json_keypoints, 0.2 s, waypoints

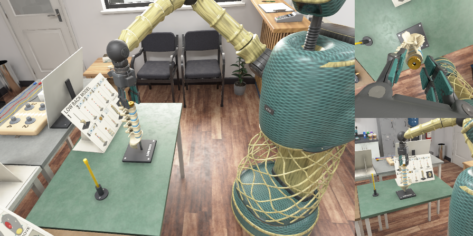R 790 -225 320, 0 1 -100, -93 -36 0, 42. Base. Camera 885 669 860, -26 -76 -60, -92 38 -8
{"arm": {"points": [791.1, -226.6, 439.7, 819.5, -214.2, 319.7, 761.4, -236.5, 319.7]}, "base": [0.0, 0.0, 0.000]}

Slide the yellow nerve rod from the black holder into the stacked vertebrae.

{"arm": {"points": [792.0, -225.4, 456.2, 820.3, -213.9, 336.1, 762.3, -236.2, 336.3]}}
